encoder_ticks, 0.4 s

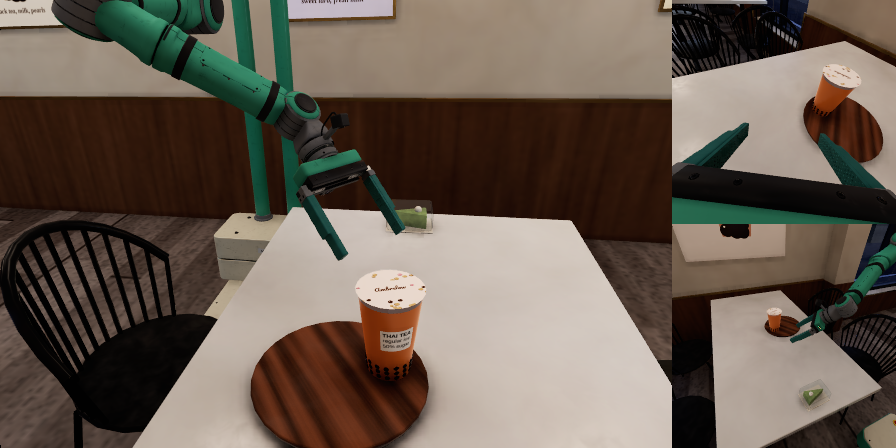R joints 1 95 -122 111 -156 48 98, 547 506 867, 47 57 -67, 77 -64 0, 128. Camera 1274 594 1249, -88 -18 -43, -19 98 -3
2054,3129,661,3305,270,2596,3161,128

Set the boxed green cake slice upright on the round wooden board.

2115,3035,710,3414,221,2595,2993,128
